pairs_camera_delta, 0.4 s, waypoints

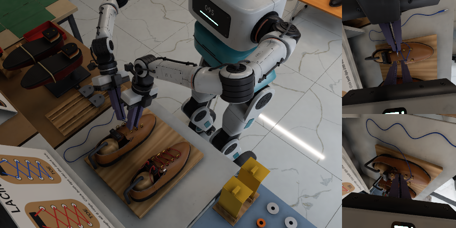R -186 8 1153, 20 93 31, 67 -36 65, 4. L -139 37 1121, -25 71 66, 67 -36 65, 15. Base. Camera 1071, -4 -57 -82

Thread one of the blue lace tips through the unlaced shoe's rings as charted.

R: position x=-20 y=+10 z=+24 rotation rx=-10.2 ry=+5.4 rz=-9.3 grip=-4 | L: position x=-16 y=-12 z=+9 rotation rx=-9.7 ry=+5.3 rz=-9.3 | base forward=+0 left=+0 turn_left=+0.0
